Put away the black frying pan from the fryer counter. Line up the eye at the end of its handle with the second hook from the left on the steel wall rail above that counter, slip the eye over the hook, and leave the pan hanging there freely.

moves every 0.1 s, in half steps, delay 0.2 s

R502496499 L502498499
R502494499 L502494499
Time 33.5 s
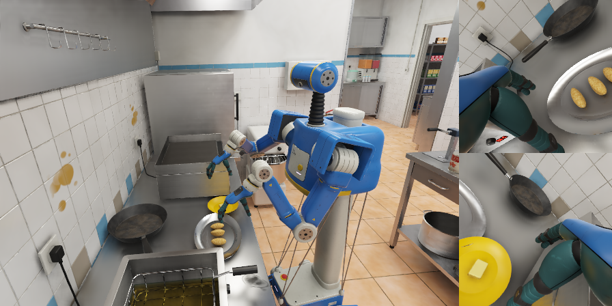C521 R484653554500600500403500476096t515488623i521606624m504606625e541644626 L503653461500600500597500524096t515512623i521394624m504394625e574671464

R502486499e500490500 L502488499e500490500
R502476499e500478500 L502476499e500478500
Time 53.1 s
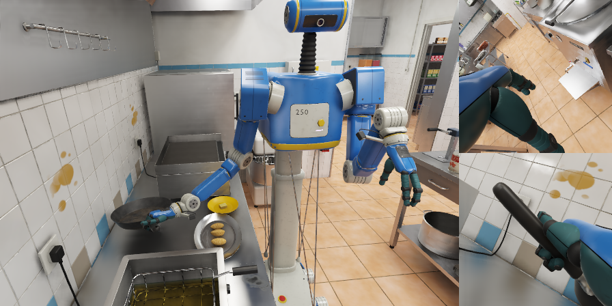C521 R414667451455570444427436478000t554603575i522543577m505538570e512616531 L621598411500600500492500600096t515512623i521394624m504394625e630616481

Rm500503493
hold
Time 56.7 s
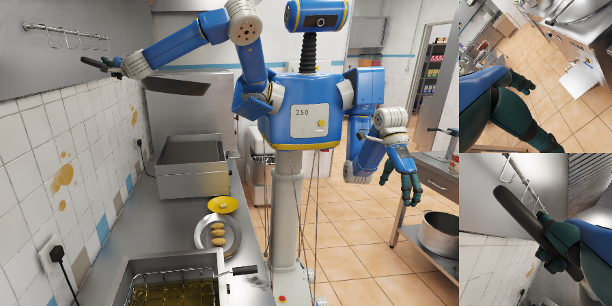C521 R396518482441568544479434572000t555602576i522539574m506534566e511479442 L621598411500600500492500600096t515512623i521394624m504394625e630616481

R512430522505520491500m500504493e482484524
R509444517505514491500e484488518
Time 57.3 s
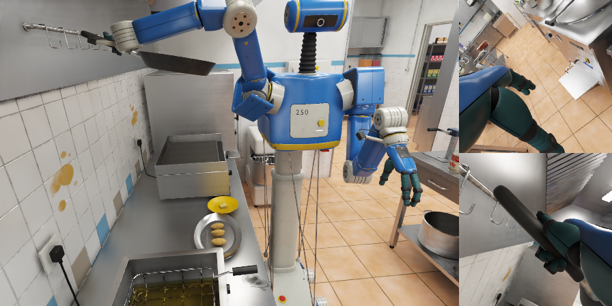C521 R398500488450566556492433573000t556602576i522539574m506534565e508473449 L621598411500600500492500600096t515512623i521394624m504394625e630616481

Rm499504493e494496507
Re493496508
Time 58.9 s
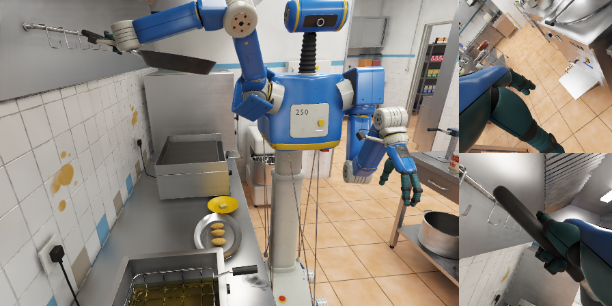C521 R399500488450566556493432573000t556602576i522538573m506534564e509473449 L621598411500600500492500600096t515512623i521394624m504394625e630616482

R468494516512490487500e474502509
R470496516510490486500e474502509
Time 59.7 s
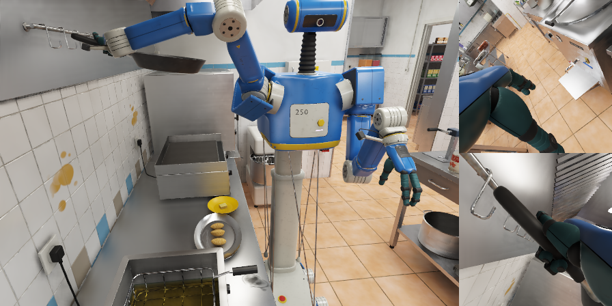C521 R388501491447562558486427567000t556602576i522538573m506533564e501476448 L621598411500600500492500600096t515512623i521394624m504394625e630616482

R508490502497500482500e497492512
R507492504498500485500e495494509
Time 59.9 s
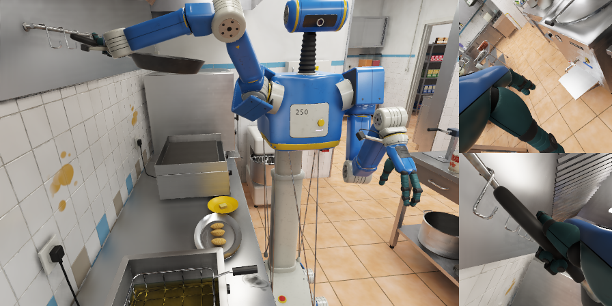C521 R388501491447563558486427567000t556602576i522538573m506533564e501476448 L621598411500600500492500600096t515512623i521394624m504394625e630616482

R507492504500500485500e495494509
R507494504500500485500e495494509
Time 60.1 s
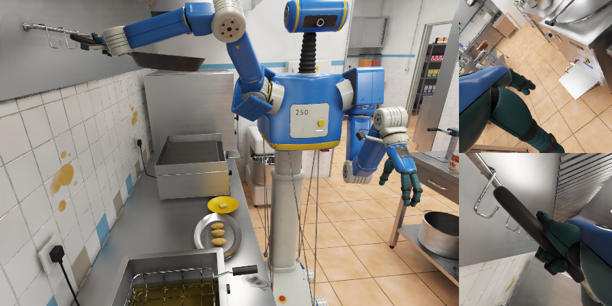C521 R388501491449565557484428568000t556602576i522538573m506533564e501476449 L621598411500600500492500600096t515512623i521394624m504394625e630616481

Re495492511
Re495492511
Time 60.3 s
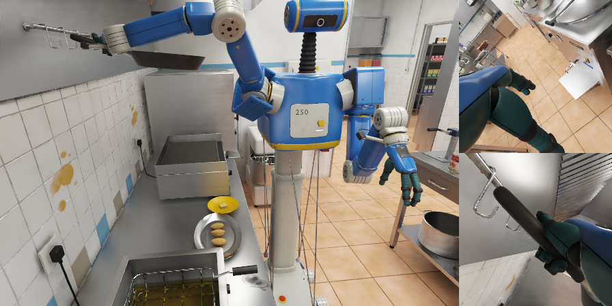C521 R388501491450566556483429568000t556602576i522538573m506533564e501476448 L621598411500600500492500600096t515512623i521394624m504394625e630616482

Re495494511
Re495494509
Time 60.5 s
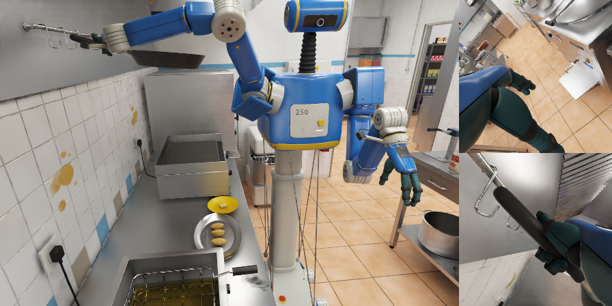C521 R388501491451567556482430569000t556602576i522538573m506533564e501476448 L621598411500600500492500600096t515512623i521394624m504394625e630616482

Re495494509
Re495494509
Re496496507
R508494502506498495500e501506496
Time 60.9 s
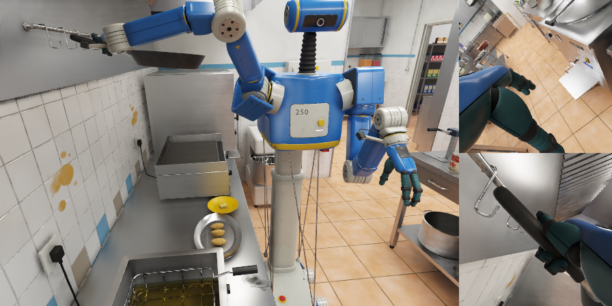C521 R388501491451567556482430569000t556602576i522538573m506533564e501476448 L621598411500600500492500600096t515512623i521394624m504394625e630616482

R506496502510496501500e505514485
R506498502508496500500e501510488
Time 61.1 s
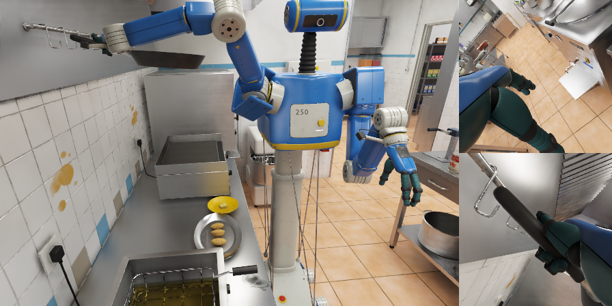C521 R388501491451567556482430569000t556602576i522538573m506533564e501476448 L621598411500600500492500600096t515512623i521394624m504394625e630616482

Re498500499
R508498502e496494507
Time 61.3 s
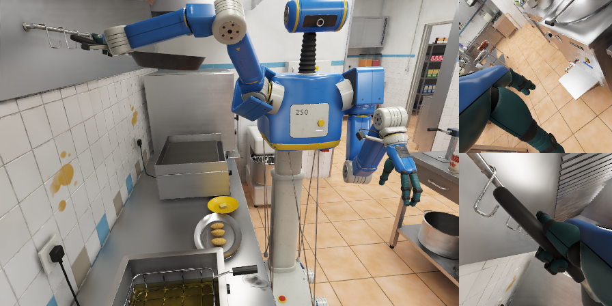C521 R388501491448564557484427567000t556602576i522538573m506533564e502478446 L621598411500600500492500600096t515512623i521394624m504394625e630616481

R507500504e495494509
R507504506m499505493e493496508
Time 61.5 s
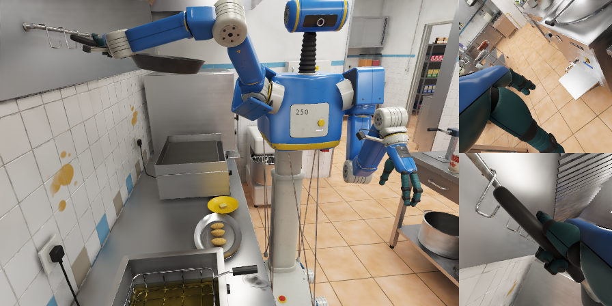C521 R388502491446562557485426566000t556602576i522538573m506533564e502479445 L621598411500600500492500600096t515512623i521394624m504394625e630616482

R507504506e494496507
R507506504e494496507
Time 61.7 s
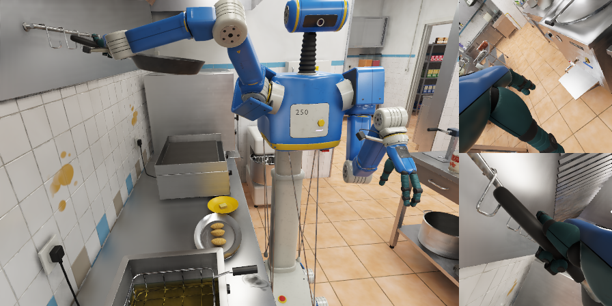C521 R388502490446562557485426566000t556602576i522538573m506533564e502480444 L621598411500600500492500600096t515512623i521394624m504394625e630616482

R508506502e494496507
R508506502e494496507
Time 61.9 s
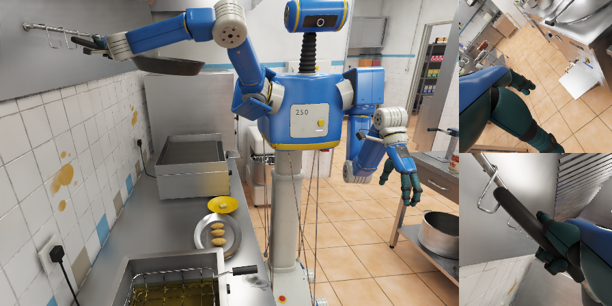C521 R388503491446562557485426566000t556602576i522538573m506533564e502480444 L621598411500600500492500600096t515512623i521394624m504394625e630616481

R508504502e494496507
R508504502e494496507
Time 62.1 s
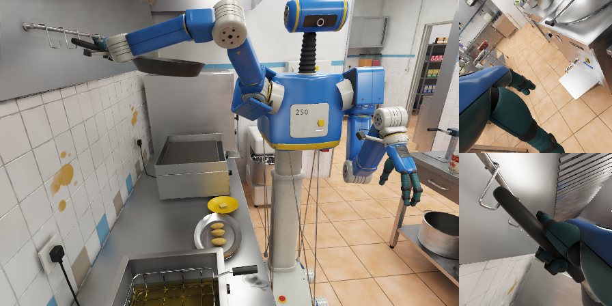C521 R388505491446562557485426566000t556602576i522538573m506533564e502481444 L621598411500600500492500600096t515512623i521394624m504394625e630616482

R507504504e494496507
Re493494508
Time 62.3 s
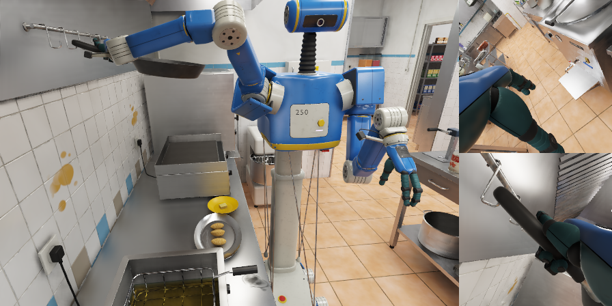C521 R388506491446562557485426566000t556602576i522538573m506533564e502481443 L621598411500600500492500600096t515512623i521394624m504394625e630616481

Re493492510
Re495490511
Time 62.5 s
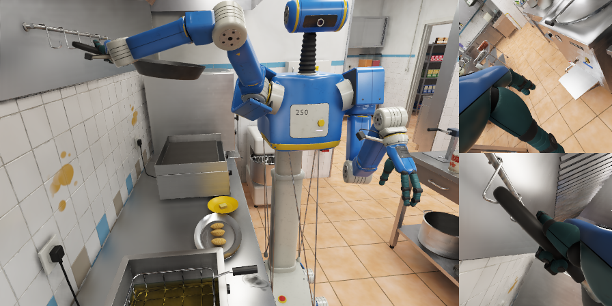C521 R388507491446562557485426566000t556602576i522538573m506533564e502482443 L621598411500600500492500600096t515512623i521394624m504394625e630616481

Re495490511
Re495490511
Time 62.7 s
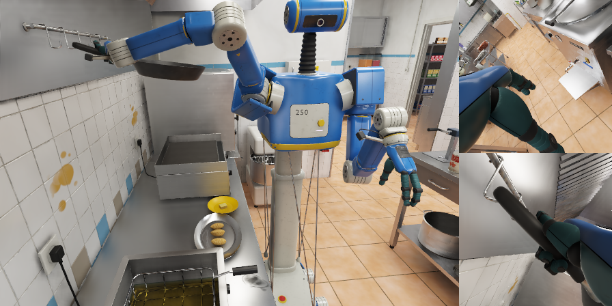C521 R388507491446562557485426566000t556602576i522538573m506533564e501482443 L621598411500600500492500600096t515512623i521394624m504394625e630616481

Re495490511
Re495490511
R505492504e494490513
Re494490513
Re495490511
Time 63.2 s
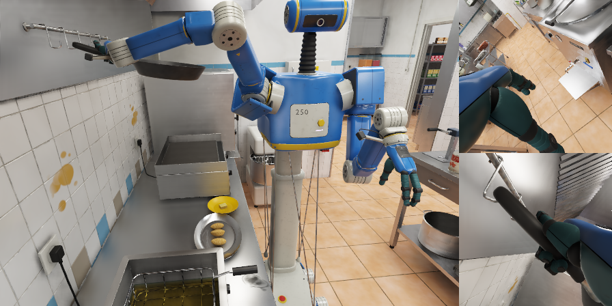C521 R388507491446562557485426566000t556602576i522538573m506533564e501482443 L621598411500600500492500600096t515512623i521394624m504394625e630616482

R507492504503500490500e495490509
Re495492509
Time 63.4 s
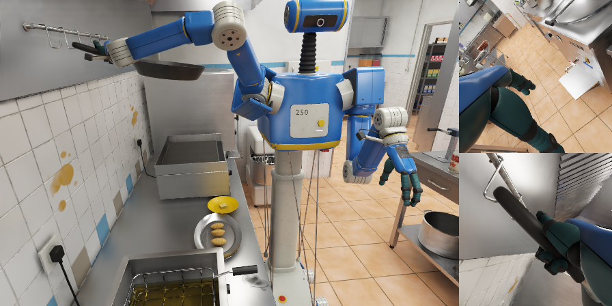C521 R388507491446562557485426566000t556602576i522538573m506533564e501482443 L621598411500600500492500600096t515512623i521394624m504394625e630616481

Re497492512
Re497492512
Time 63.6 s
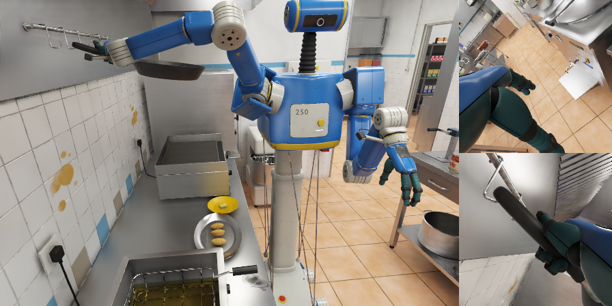C521 R388507491446562557485426566000t556602576i522538573m506533564e501482443 L621598411500600500492500600096t515512623i521394624m504394625e630616482

Re495490511
R505494504502500492500e494494507
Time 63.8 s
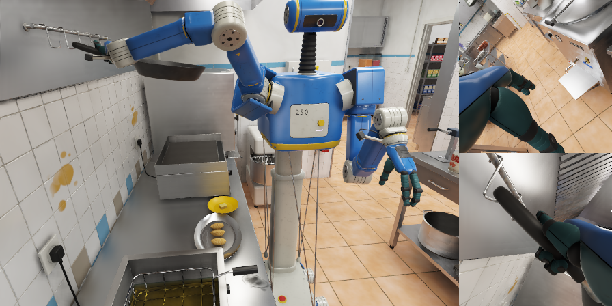C521 R388507491446562557485426566000t556602576i522538573m506533564e501482443 L621598411500600500492500600096t515512623i521394624m504394625e630616482

R503498503501500496500e493500502
R499502504499500502500e491510495
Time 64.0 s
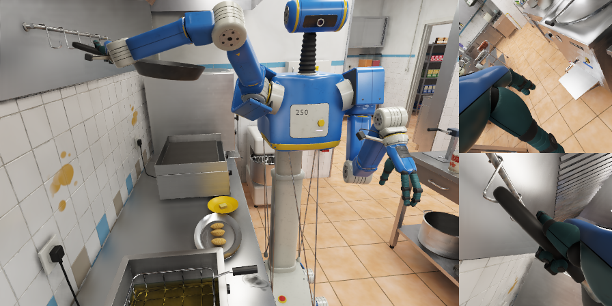C521 R388507491446562557485426566000t556602576i522538573m506533564e501482443 L621598411500600500492500600096t515512623i521394624m504394625e630616481

R497504503500498508500e489518488
R493508502500498515500i500500494e486528483
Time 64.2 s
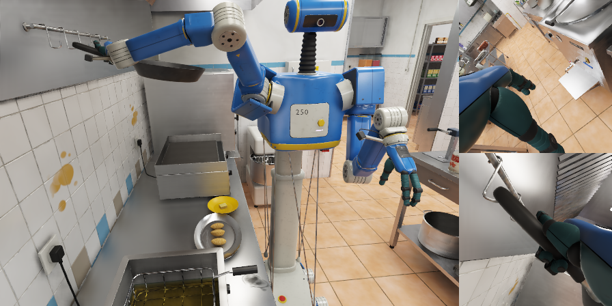C521 R388508491444560557487426566000t556602576i522538573m506533563e501482442 L621598411500600500492500600096t515512623i521394624m504394625e630616482

R490512499499498518500m499505493e483536480
R487512500498498520500e479542479
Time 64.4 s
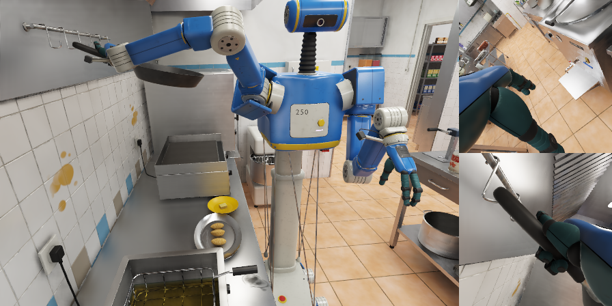C521 R386509491440557556492426566000t556602576i522538573m506533563e500485440 L621598411500600500492500600096t515512623i521394624m504394625e630616482

R487510500498498522500e477544481
R487510502498498522500m499505493e476544482
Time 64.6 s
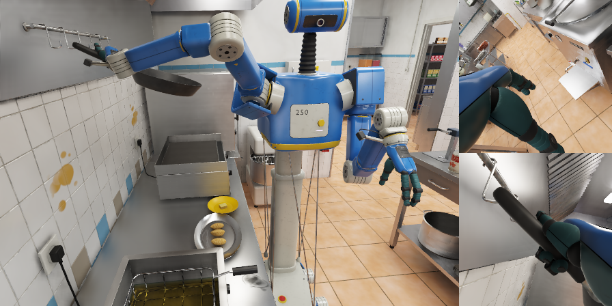C521 R384510491434551555498426567000t556602576i522537572m506533563e499489437 L621598411500600500492500600096t515512623i521394624m504394625e630616481

R485508502498498522500e473544486
R485506502500498523500i500501494e472544490
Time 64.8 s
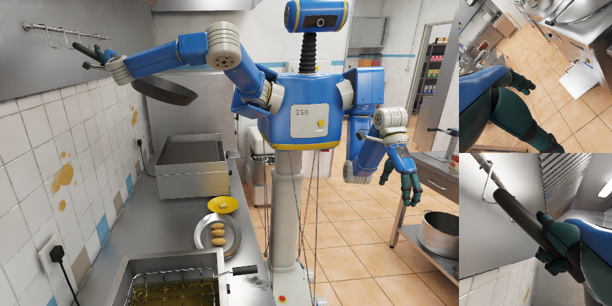C521 R382512490429545554506427568000t556602576i522537572m506533562e497495435 L621598411500600500492500600096t515512623i521394624m504394625e630616481

R485504502500498523500e469544493
R485504502498498522500i500501494e470542495
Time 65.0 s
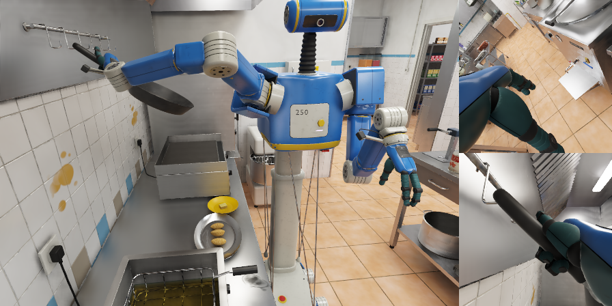C521 R380513490424537553513429569000t556601576i522537572m506532561e495500432 L621598411500600500492500600096t515512623i521394624m504394625e630616481

R485504500498500522500e469538499
R486502498498500522500m500505495e466538502
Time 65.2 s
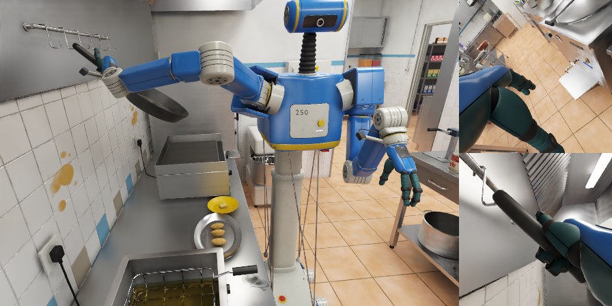C521 R378514490420529553521431569000t556601576i522537571m506532561e492506431 L621598411500600500492500600096t515512623i521394624m504394625e630616481

R484500499495500524500e465536506
R484500499495500524500i500501495e462534510
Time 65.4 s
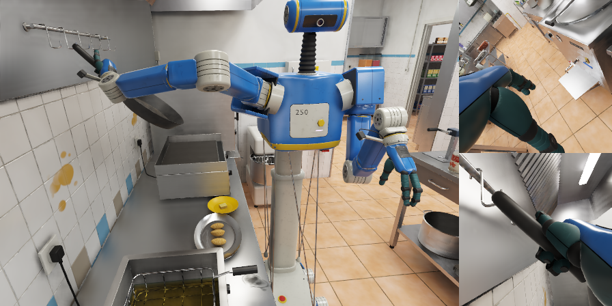C521 R375514489418521552528435570000t557601577i522537571m506533560e490511430 L621598411500600500492500600096t515512623i521394624m504394625e630616482

R484500499493500523500e463530512
R484500497493500523500e463528514
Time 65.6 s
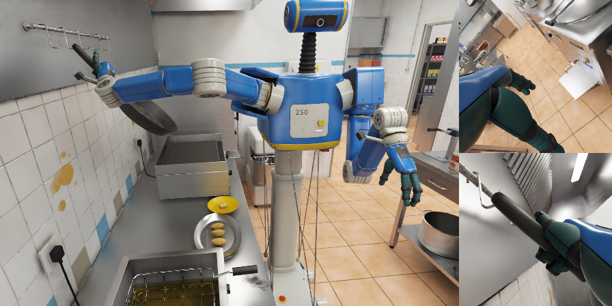C521 R373515489416513552535439572000t558600577i522536571m506533559e487515430 L621598411500600500492500600096t515512623i521394624m504394625e630616482

R482498497491500522500e461526518
R483496495491498522500e461522520
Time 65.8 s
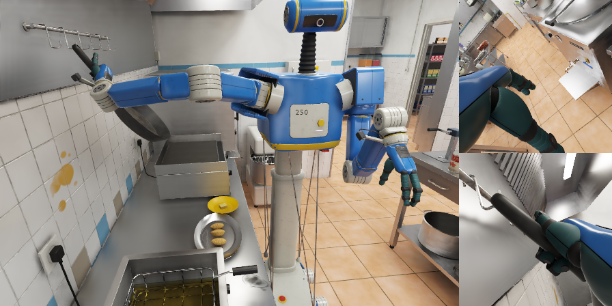C521 R371515488415506552541445573000t559600577i522536570m506533559e483519431 L621598411500600500492500600096t515512623i521394624m504394625e630616482

R483496495491498524500e460522522
R483496495491498524500e460520524
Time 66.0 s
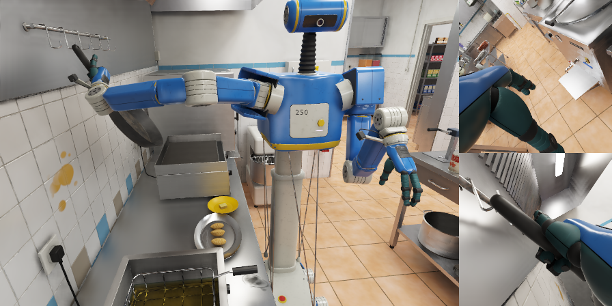C521 R369516487415499552546452574000t560599577i522536570m506533558e480522433 L621598411500600500492500600096t515512623i521394624m504394625e630616482

R483496495489498524500e459518527
R483494495487498523500i500500495e459516534 Le499498502
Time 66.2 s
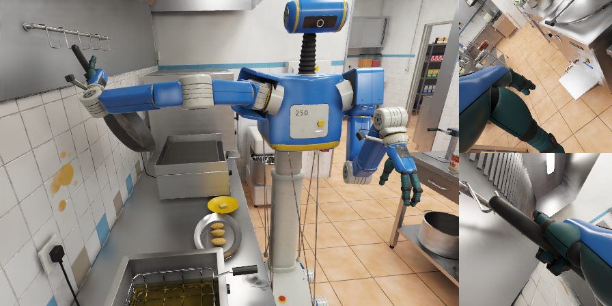C521 R366516486415492552550459576000t561599578i522536570m506533558e477525435 L621598411500600500492500600096t515512623i521394624m504394625e630617481

R481494492487498523500e454516534
R481494492487498521500e457514539 Le505494504
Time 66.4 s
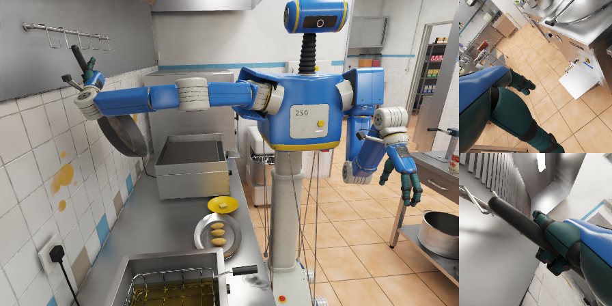C521 R364515485416485552554467578000t561598578i522536570m506533557e474527437 L621598411500600500492500600096t515512623i521394624m504394625e630617481

R485494495490498520500i501500495e455514539
R487492496491498518500e461512541 Le507494504
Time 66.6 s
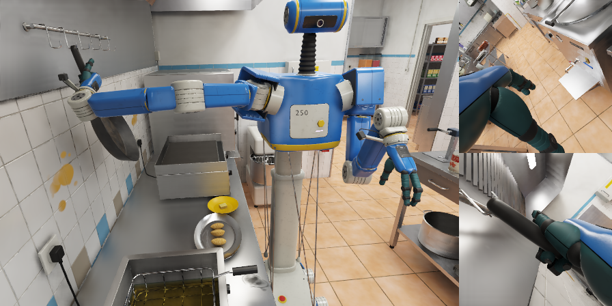C521 R362515484417480552556476579000t562597578i521536570m506534557e470529440 L621598411500600500493500600096t515512623i521394624m504394625e629617481

R488492497492498514500e463514541
R490492497493498510500e468510537 Le524492505
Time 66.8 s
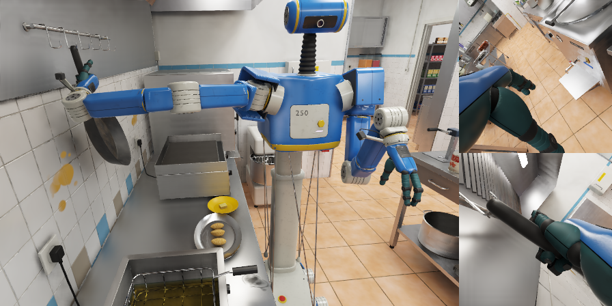C521 R360515483419475553557483580000t563597578i522536569m506534557e466530444 L621598411500600500493500600096t515512623i521394624m504394625e628617481

R496494499496498507500e474510532
R500492500497498503500 Le539494503
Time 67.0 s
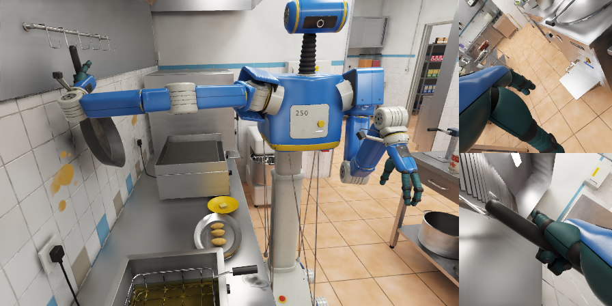C521 R359515483420472553558489581000t563597579i522536569m506534556e463531447 L621598411500600500492500600096t515512623i521394624m504394625e627617481

Ri500500495
hold
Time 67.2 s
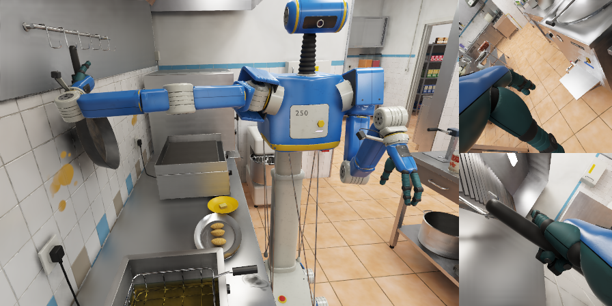C521 R358514482421470554558492581000t563597579i522536569m506534556e461532449 L621598411500600500492500600096t515512623i521394624m504394625e627617481

R505496504501500498500
hold
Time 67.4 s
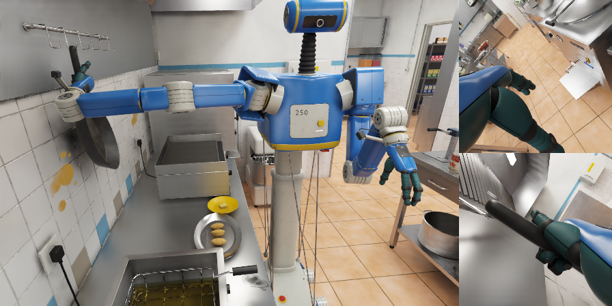C521 R358514482421470553558493581000t564597579i522536569m506534556e461531450 L621598411501600500492500600096t515512623i521394624m504394625e630616481

hold
R503494503500500492500 Le475498501
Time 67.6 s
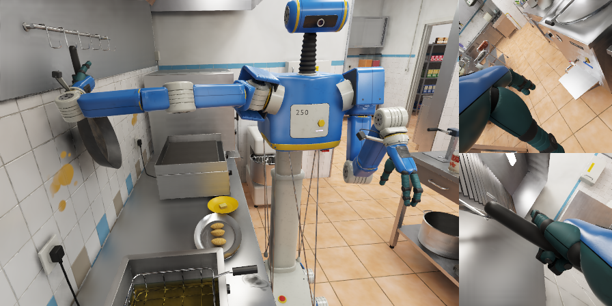C521 R358514482421470553558493581000t564596579i522536568m506534556e461531450 L622598411500600500492500600096t515512623i521394624m504394625e630616481

hold
R503494503502500494500
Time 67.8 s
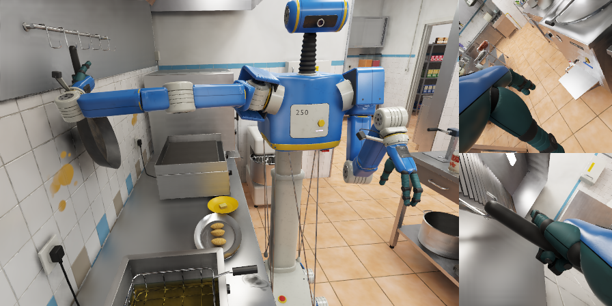C521 R358514482421470553558493581000t564596579i522536568m506534556e461531450 L622598411500600500492500600096t515512623i521394624m504394625e630616481

R503494503
hold
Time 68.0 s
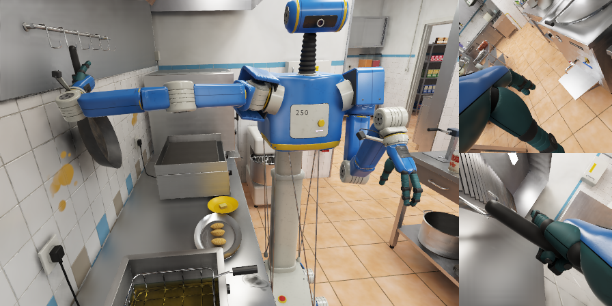C521 R358514482420471553557491582000t564596579i522536568m506534556e462530449 L621598411500600500492500600096t515512623i521394624m504394625e627616482

R503496503498500506500i500501498m499502499
Ri500508514m499504520
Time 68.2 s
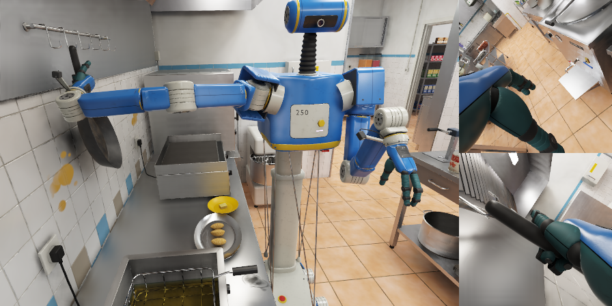C521 R358514482420471553557491582000t564596579i522536568m506534556e462531449 L622598411500600500492500600096t515512623i521394624m504394625e627616482

Ri500527530m499522543
Ri501538532m500547551
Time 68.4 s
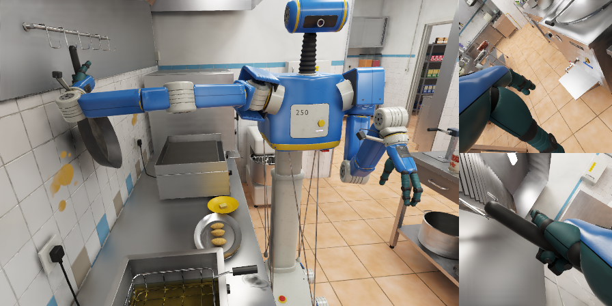C521 R358514482421469553557493582000t564596579i522536569m506534556e461531449 L622598411500600500492500600096t515512623i521394624m504394625e627616482

Ri501538521m500543534
Ri501522508m500530513
